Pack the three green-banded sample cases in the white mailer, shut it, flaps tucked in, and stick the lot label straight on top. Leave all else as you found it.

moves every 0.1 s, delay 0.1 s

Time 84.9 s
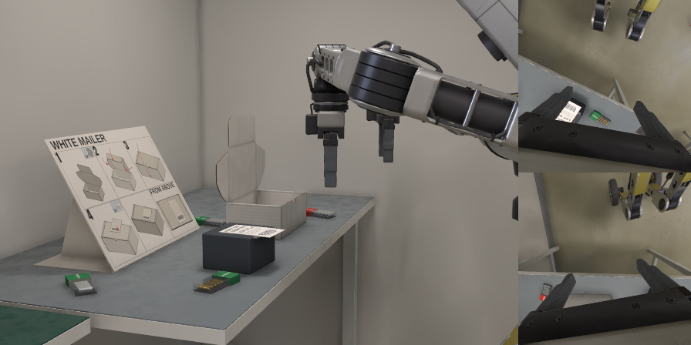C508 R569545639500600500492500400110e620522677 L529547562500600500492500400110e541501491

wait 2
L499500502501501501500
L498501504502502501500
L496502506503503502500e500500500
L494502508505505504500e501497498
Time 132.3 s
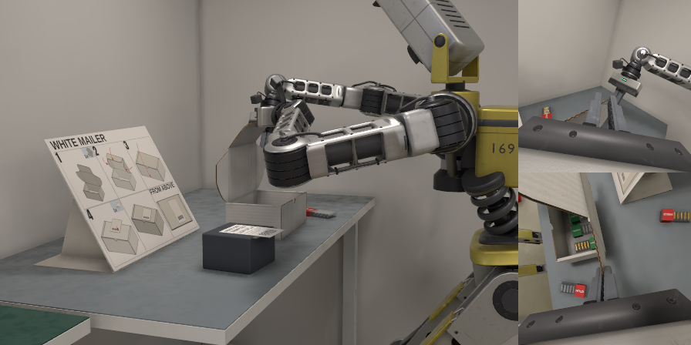C508 R499554724484590459406500535002e579516743 L501527688466507594594500534014e512545567

L501539501e516541501
L494537503e518538503
L486534506e516530504
L487527505e513522504
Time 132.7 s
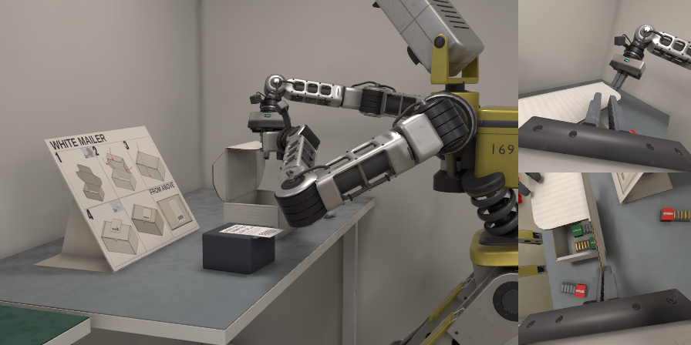C508 R499554724484590459406500535002e579516743 L502542688466508594594500534014e519561568

L500506491e512517496
L516486475e513515488
L524476466e510508482
L522475465497501499540e501493476
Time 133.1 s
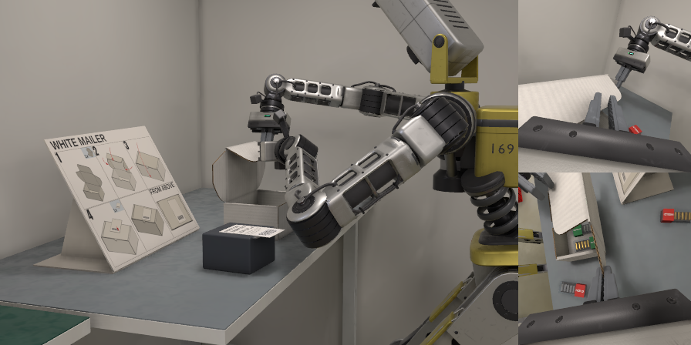C508 R499554723485590459406500534002e579516743 L504542682466508594594500534014e524567563

L508482464490506499540
L493489463484510499540e482437452
L482495465482511498500e489435454
L478498468482510497500e496443468
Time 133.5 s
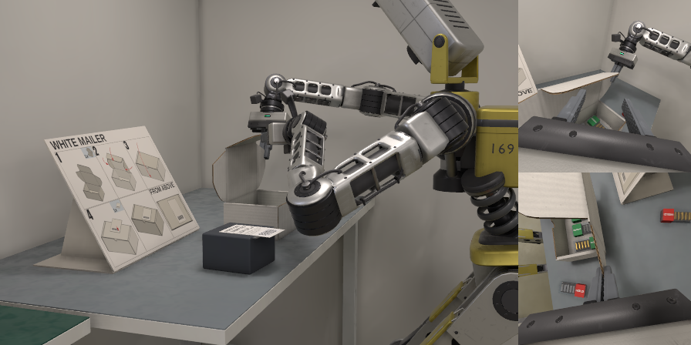C508 R499554723485590459406500534002e579516743 L506535665475525594597504525066e520546545

L475499469481510497500
L472500465479512497500
L470501462477515497500
L468504463476516498500
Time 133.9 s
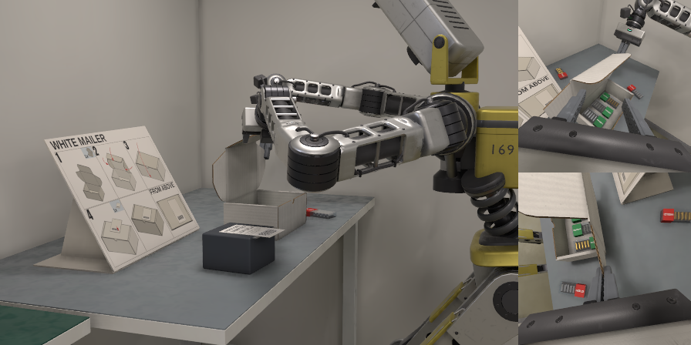C508 R499554723485590459406500534002e579516743 L494535650492553585600504507066e519532540

L465511470475517499500
L462521483475517501500
L462530495477517503500
L467533505479516504500
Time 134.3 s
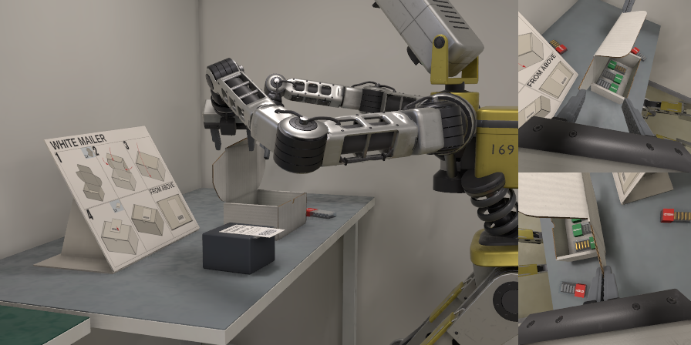C508 R499554723485590459406500534002e579516743 L479541639511579560598501481066e511526556

L476531514483512504500
L492524525490506504500
L503517527496502502500
L505509517
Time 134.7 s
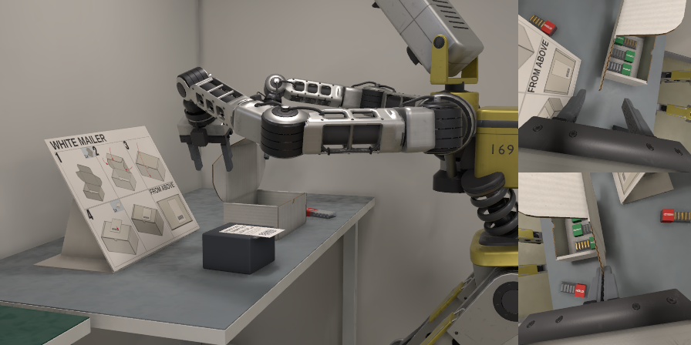C508 R499554723485590459406500534002e579516743 L471553646516590541594499466066e508524572

hold
L500501501
hold
L499501501
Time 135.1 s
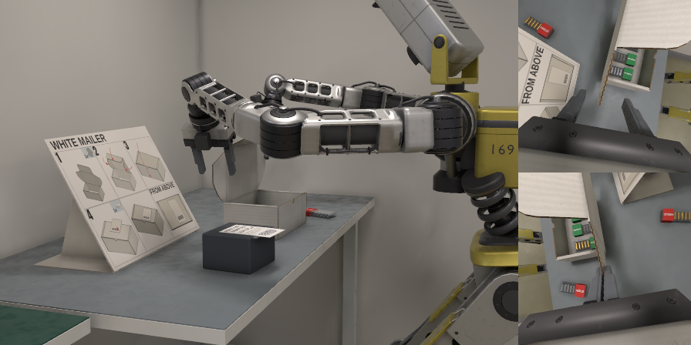C508 R499554723485590459406500534002e579516743 L472554649515590541594500466066e508525573

R501500498500502500500 L496500501500502500500
R502500498500503500500 L493500501500504500460
R502500499 L496500501500503500460
L499500501500501501460
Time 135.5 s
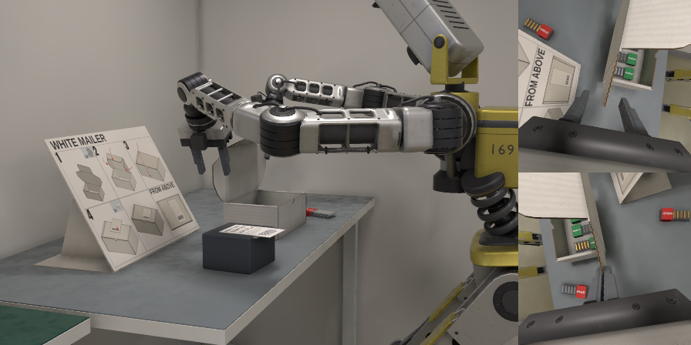C508 R500554723483590459407500537002e581516744 L470554650517590540593499463026e508524576

L500500500500500501475
hold
hold
hold
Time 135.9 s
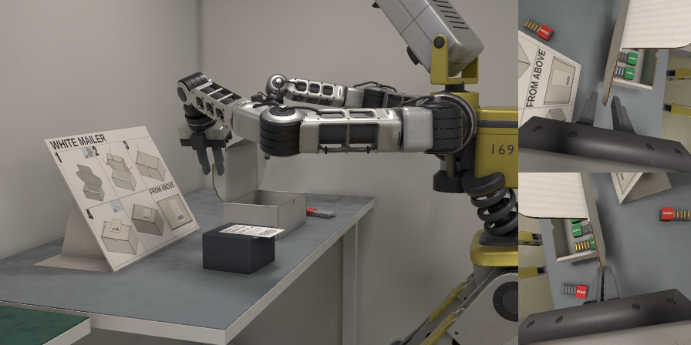C508 R500554723483590459407500537002e581516744 L470554650516590540593500462005e508524576

hold
R501500499500503500500 L501500500500497500500
R504500497500510500500 L504500499500490500500
R508500495500517500500 L509500498500483500500
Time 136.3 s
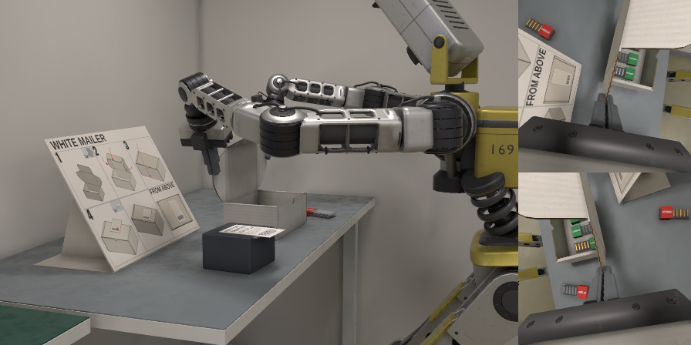C508 R501554723481590460410500543002e583516746 L471554649513590541595500469002e508525573

R511500492500524500500 L514500498500475499500
R512500489500530500500 L516500499500470499500
R512501487500533499500 L518500501500467499500
R511500485500534499500 L518500503500466499500
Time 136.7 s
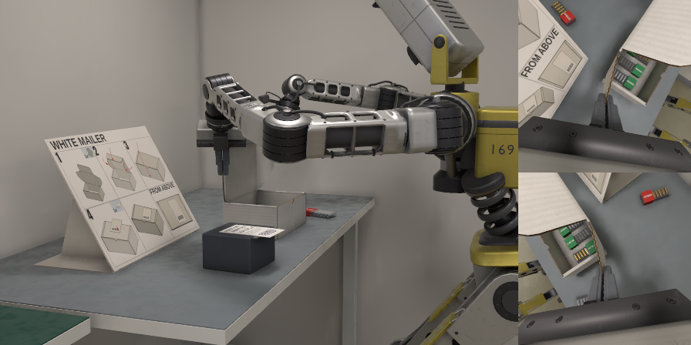C508 R506554719466590472436500577002e594515751 L477554649494590543599500512002e510526562

R509500484500534499500 L518500505500466499500
R507501483500534499500 L517500507500466500500
R504501483500534499500 L516500509500466500500
R502500483500534499500 L515500511500467499500
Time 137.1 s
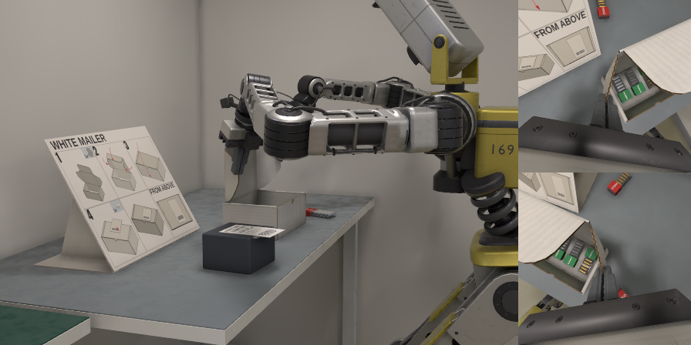C508 R509554711456590493483500599002e596511751 L485554651473590535580501560002e509523563

R500500483500533499500 L512500513500468499500
R498501484500532500500e475486486 L511500513501469500500
R498502485500529502500e476487485 L510501513502471502500
R500504487501523505500 L509504509503477505500
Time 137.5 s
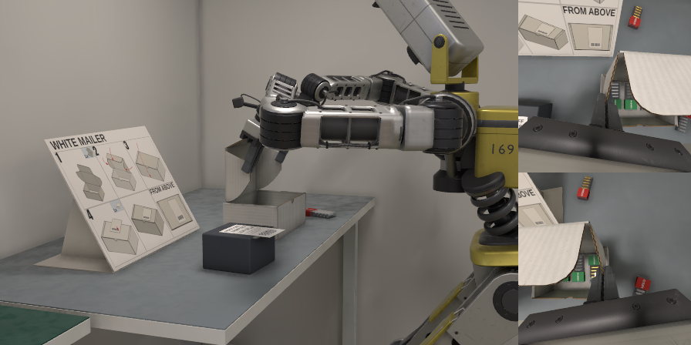C508 R509554704456589514530500595002e586506746 L490554657459589520544501590002e508521576

R506509491504513512500 L510508502506488512500
R511514494507504518500 L512513497508496518500
R513516496509501520500 L512515495509499520500
R511517497509501519500 L510516495509500520500
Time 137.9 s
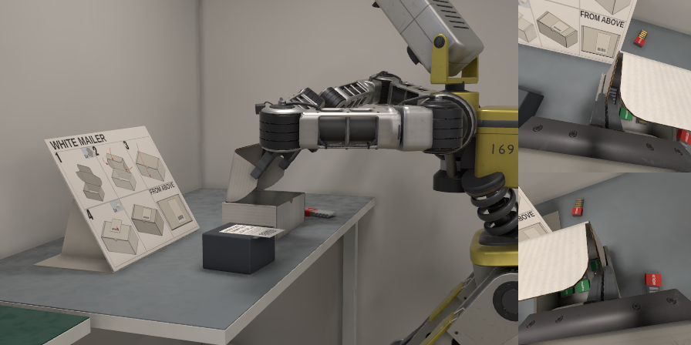C508 R513559701437573527540501592002e586509746 L495559657436573524534499594002e508524575

R509516497507501517500 L508516496508500518500
R507513497506501514500 L507513497506500514512e501510502
R504507498503500507500 L504507498503499507500
hold
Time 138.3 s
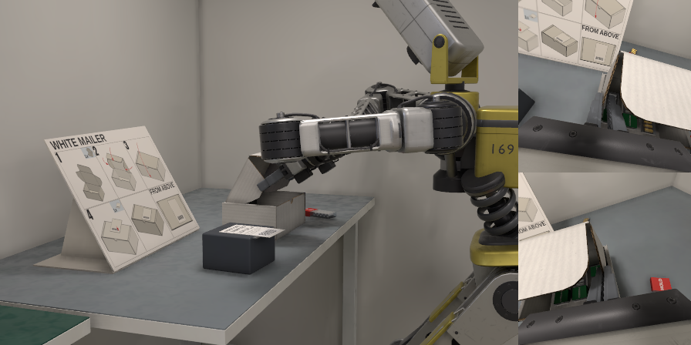C508 R516564700424556532540502592002e584515746 L498564656422556529534499594014e508529575

L500501500500500500500
L503502498499500498500
L514505493497500492500
R500500500 L519504486493503487500
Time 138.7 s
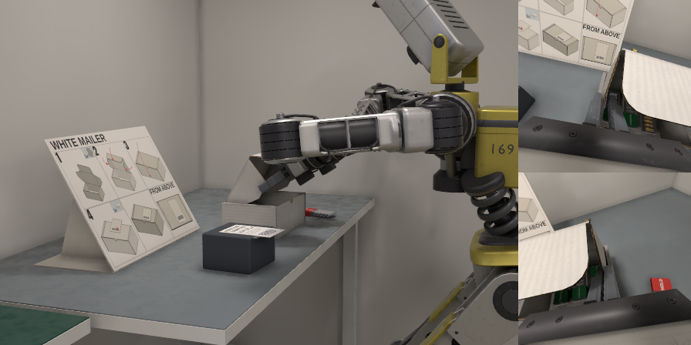C508 R516564700424556532540502592002e584515747 L500565654425560528534498594014e508529575

L509494476487511485500
L498480474484518485500
L493465485488519486500
L490456498493518488500
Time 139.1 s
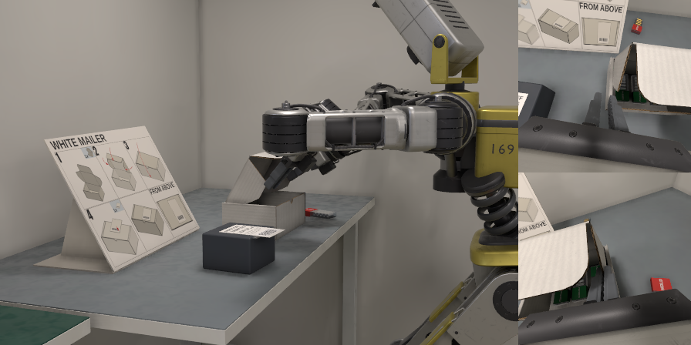C508 R516564700424556532540502592002e584515747 L502557646447580528554506584014e510520561

L489453504496517489500
L488459509496517489500
L484474523494519490500
L479491535492520492500
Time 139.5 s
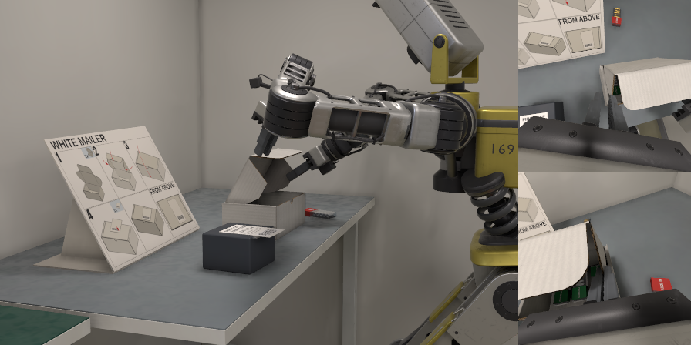C508 R516564700424556532540501592002e584515747 L496541651470589534575501566014e510513563

L477503540492519494500
L479511539493517496500
L483517534494515497500
L488522525496511498500
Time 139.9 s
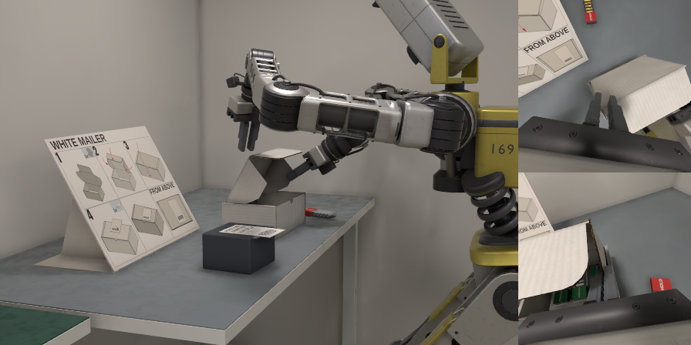C508 R516564700424556532540501592002e584515747 L487544667486595529590500544014e508513583

L496526512498505500500
L501524502
L502514499
L501505499500500500500
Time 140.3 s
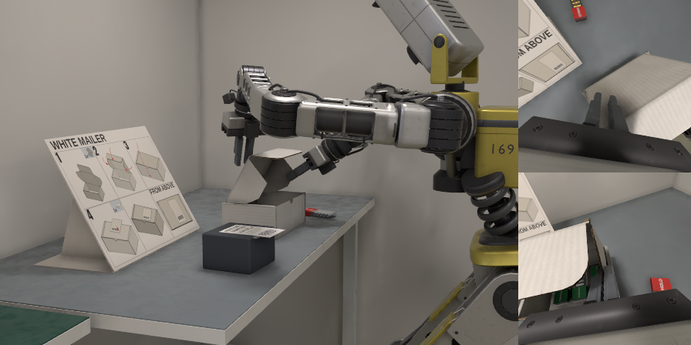C508 R516564700424556532540501592002e584515747 L486552670487595529592500540014e508517586

L500503499
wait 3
R499500500
hold
hold
R499500500500500500512
hold
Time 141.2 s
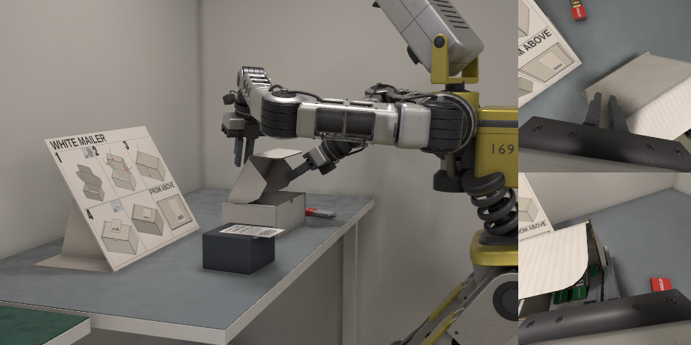C508 R516564700424556532540501592002e584515747 L486552670488595529592500539014e508517586

hold
hold
R503502499499500498500
R514506495496500493500
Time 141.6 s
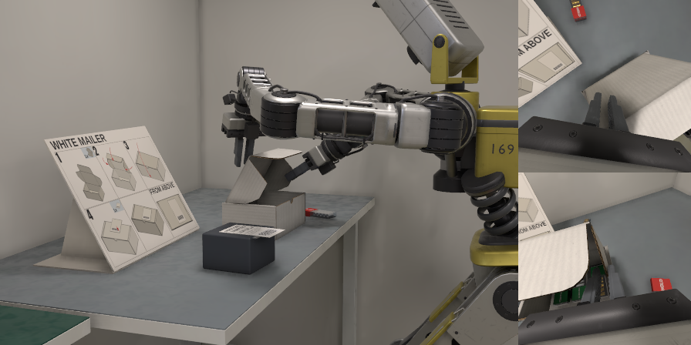C508 R516565699424557532540501592014e584515747 L486552670488595529592500539014e508517586

R523505496496497487500e512491505
R525495509499489480500
R522481518500482479500
R514465512498480486500
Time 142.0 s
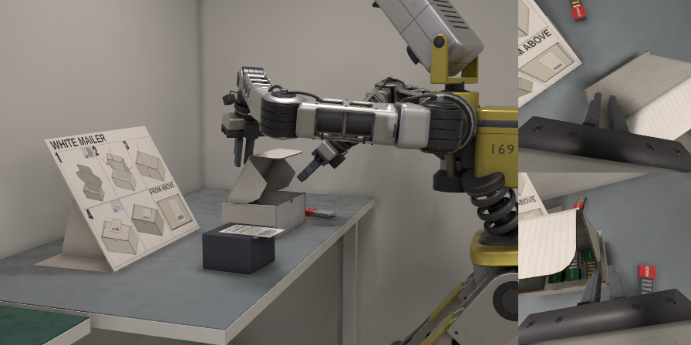C508 R526562703438576521526495597014e598509752 L486552670488595529592500539014e508517586

R506456502496481493500
R502454496496482495500
R497459491496483496500e510486498
R484473479498486497500
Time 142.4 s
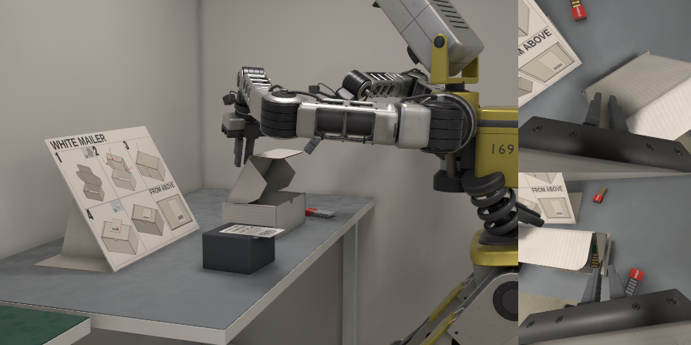C508 R527543701442581500498499600014e609504754 L486552670488595529592500539014e508517586

R474488468499490499500
R470499464500494500500
R474506468500496500500
R485516477
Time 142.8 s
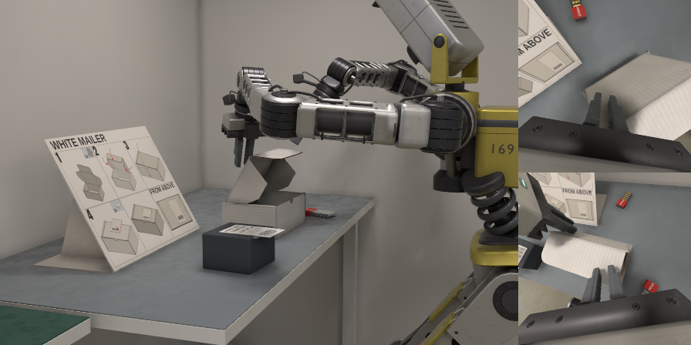C508 R516541687443582493487500599014e593499747 L486552670488595529592500539014e508517586

R495520488e488503496
R499513495e496502499
R500504499e500500500
R501502500500499500500
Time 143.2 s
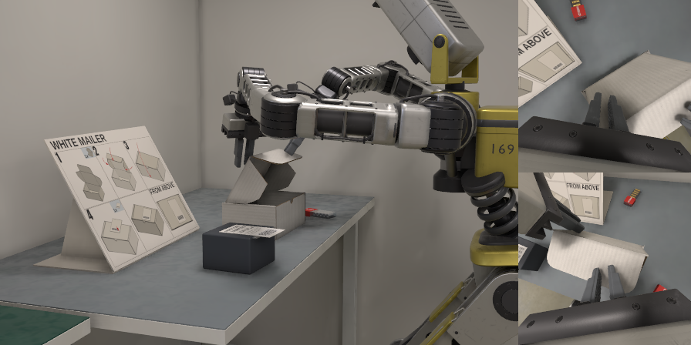C508 R515546684443582493487500599014e589500746 L486553670488595529592500539014e508517586

R500501500
hold
R500500500
R501504500 L500501500
R502514500 L501502500500501500500
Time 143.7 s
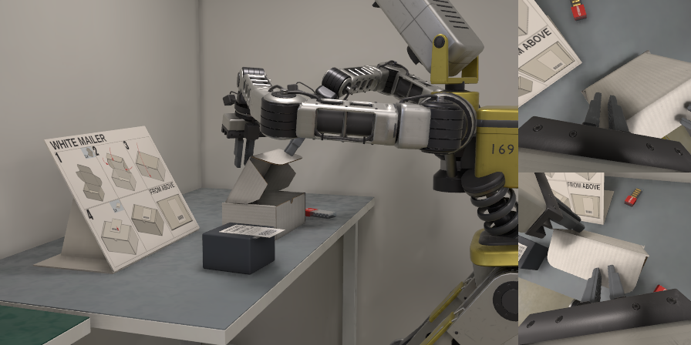C508 R515547684443582492486500599014e590500746 L486553670488595528592500539014e508517586

R504524500500501500500 L502504500
R506528501 L503504500
R507527502 L505504499
R505524502 L508506497
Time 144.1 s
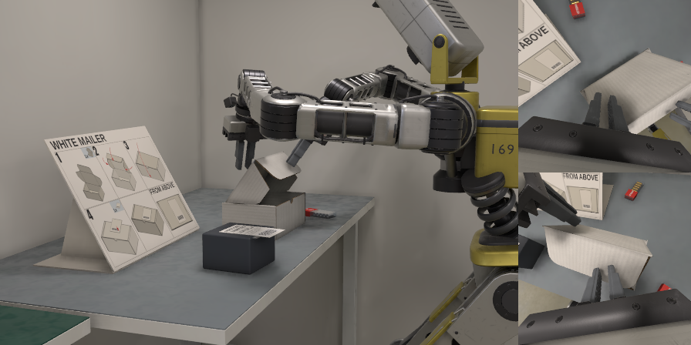C508 R517556684443582492486500599014e589505747 L487554670488595529592500539014e508518585

R504523501 L509509496
R505522500e498508501 L509511496
R505520499e498507501 L509513496
R504518499e498507501 L509514496
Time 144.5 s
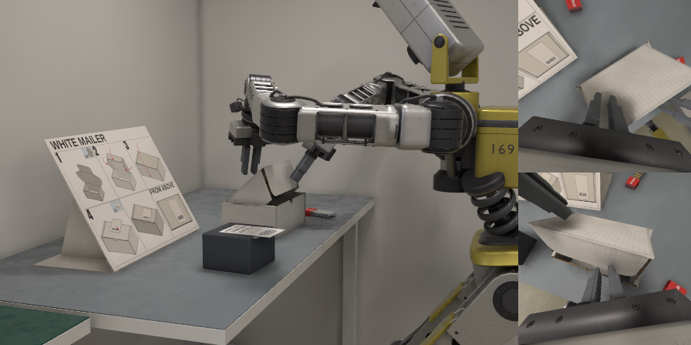C508 R519565684443582492486500599014e589509748 L491558668488595529592500539014e508520582

R503515498 L509515497
R503509499 L508515497
R506500500 L506514498
R517486502 L504511499
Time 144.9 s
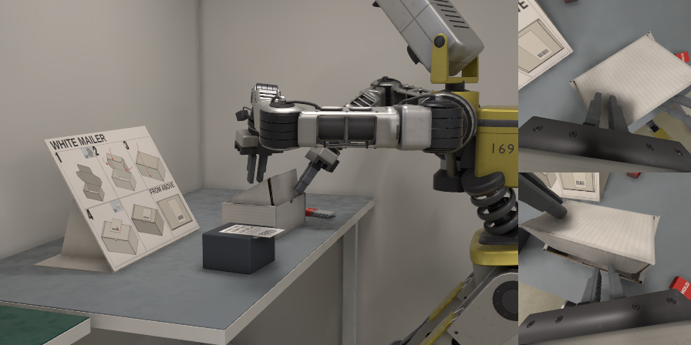C508 R521571683443582492486500599014e589511748 L494563667488595529592500539014e508523580

R523479503 L503509499
R516487502 L505511500
R505496501 L508516500
L510517501
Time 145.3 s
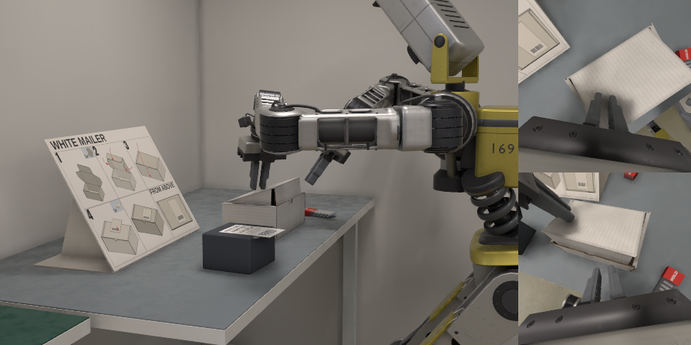C508 R528565684443582493487500599014e594509750 L496568666488595529592500539014e508525579

L510514502
L508511503
L505508502
hold
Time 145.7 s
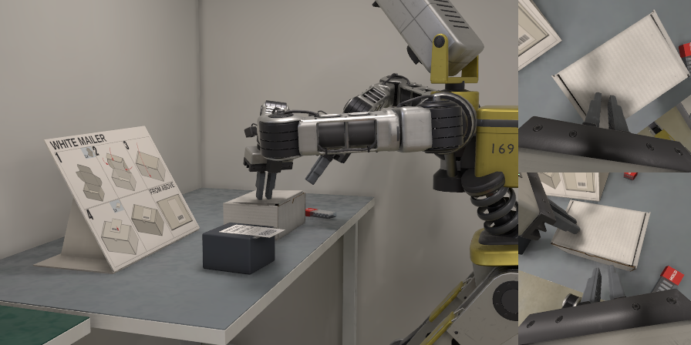C508 R528565684443582493487500599014e594509750 L500573667488595529592500539014e508528580

L500497500500500500516e500495500
L497481498
L491467495500498500500
L483465489500496500500
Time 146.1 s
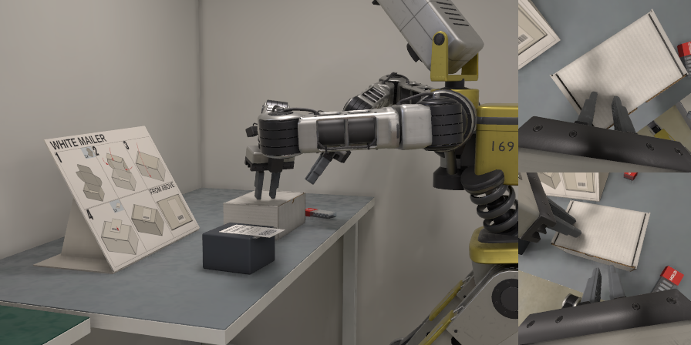C508 R528565684443582493487500599014e594508750 L499568667488595529592500539030e508523579

L478468485500496500500
L476470483500495500500
L479474485500496500500
L488486492
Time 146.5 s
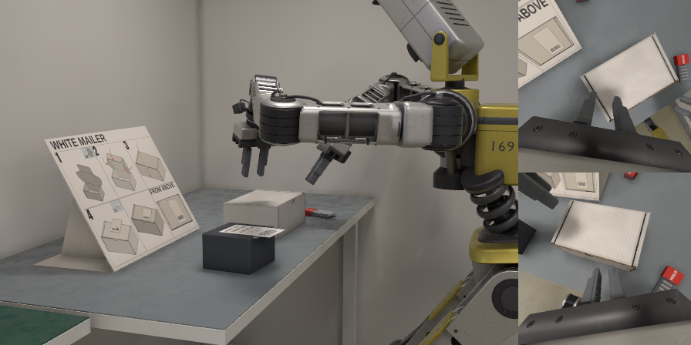C508 R528565684443582493487500599014e594508750 L490554660486595528589500545030e508517575

L496496498500499500500
hold
hold
hold
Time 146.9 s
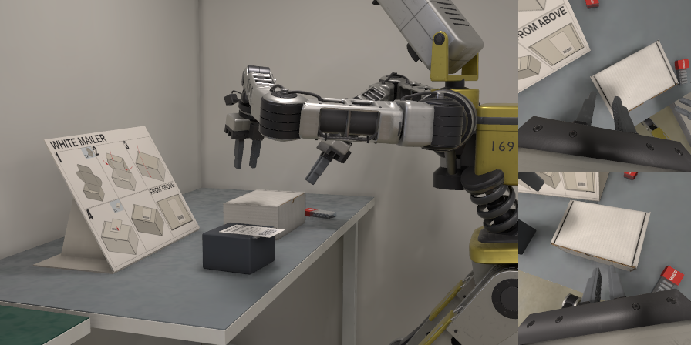C508 R528565684443582493487500599014e594508750 L488552659486595528589500546030e508517574

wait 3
B500500502
B496500512
L500501500 B491500528
R500500498 B485499545
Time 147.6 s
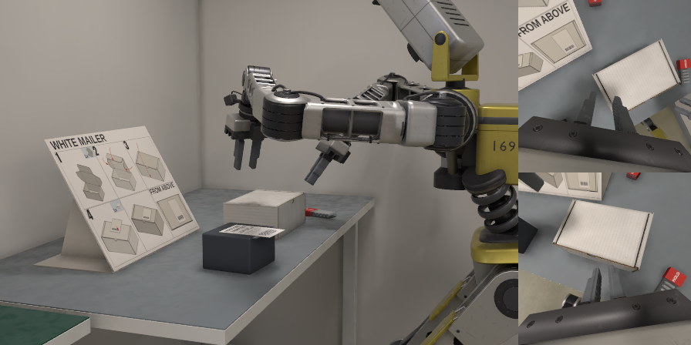C508 R527565680443582490483500598014e591508749 L488552653485595527587500550030e512517570

L500500498 B480499557
B478499563
B478499563
B481499557
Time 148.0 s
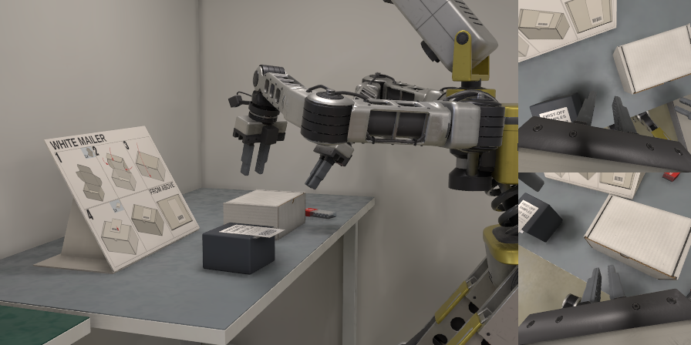C508 R528565660446582480465500594014e577508740 L494552627480595524576500565030e533517549

B485499546
B490499531
L500500501 B495500514
R500500501 L500500502
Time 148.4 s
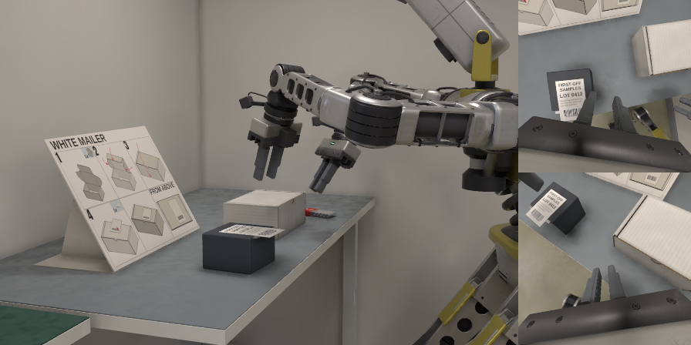C508 R530565650448582475456500590014e570508734 L500552613477595522569500572030e546517540

hold
R500500501
hold
hold
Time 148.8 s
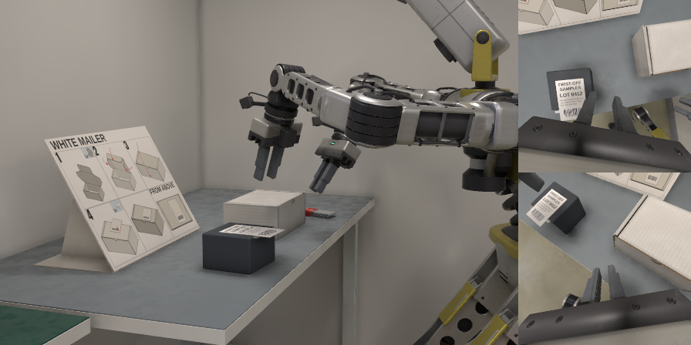C508 R530565651448582475456500590014e571508735 L499552614478595522569500572030e545517540

L503504490498509512500
L506508480497518525500
L508509476497522529500
L509508477496522529500
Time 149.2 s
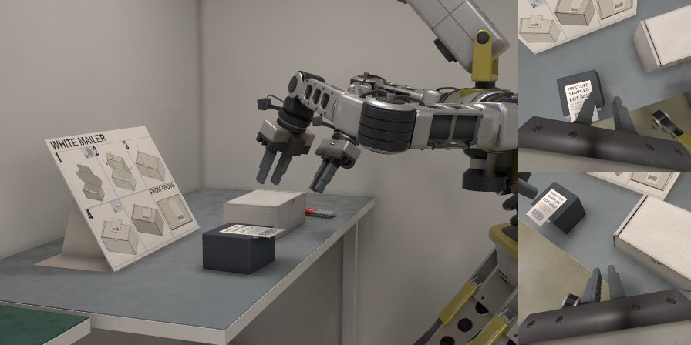C508 R530565650448582475456500590014e571508735 L502555607456586525580525555030e552520527

L509508478494520529500
L509507477492519529500
L510507477490517530500
L510506478490515529500
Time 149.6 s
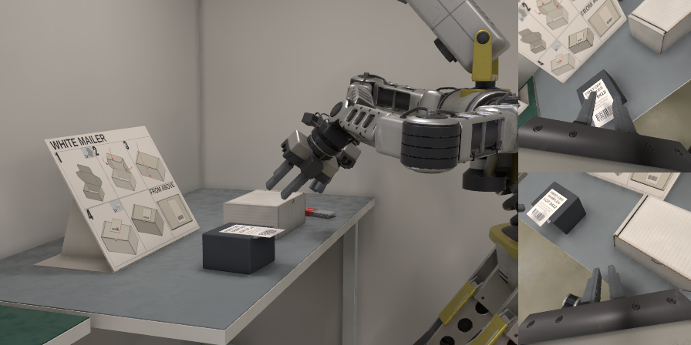C508 R530565651448582475456500590014e571508735 L506558597430563533571565527030e567526510

L507504486493510520500
L502502493497504510500
L500501497498501505500
L501500497498501503500
